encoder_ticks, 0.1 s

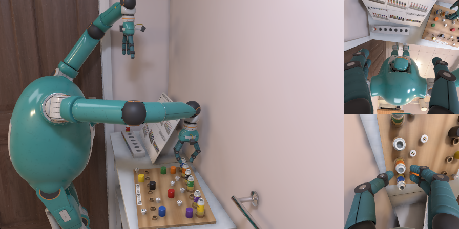R joints 87 68 -81 78 -78 84 37, 516 -344 103, -7 2 -100, -98 16 7, 33, tips 0 -26 146, 12 25 147, -12 25 147. L joints 148 37 -84 62 -42 114 -24, 340 -4 528, 0 0 -100, 0 -100 0, 126, tips 0 75 145, 12 -74 147, -12 -74 147. Torso joints 486. Base. Camera 30 -1487 723, 32 89 -32, 94 -33 3
3033,2818,1123,2932,1155,3007,2464,33,0,-26,146,12,25,147,-12,25,147,3730,2465,1091,2750,1571,3343,1776,126,0,75,145,12,-74,147,-12,-74,147,486,0,0,2048

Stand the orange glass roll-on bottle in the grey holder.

3030,2816,1122,2932,1152,3003,2465,34,0,-26,146,12,26,147,-12,25,147,3730,2465,1091,2749,1571,3343,1776,126,0,75,145,12,-74,147,-12,-74,147,486,0,0,2048
